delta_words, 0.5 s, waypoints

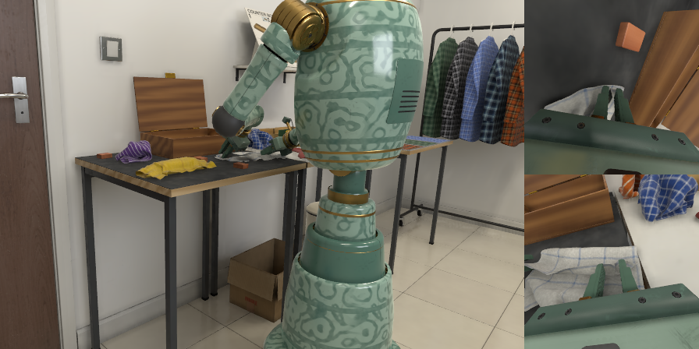R 29 274 1626, -66 48 58, 66 1 75, 26. L -135 268 1526, -49 76 44, -56 -65 51, 12. Base. Camera 1094, 1 22 98, 100 -4 0

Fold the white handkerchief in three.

R right 34 up 31 near 13 tipnear 8 tipright 9 L right 24 up 26 near 38 tipnear 3 tipright 3 B500500500
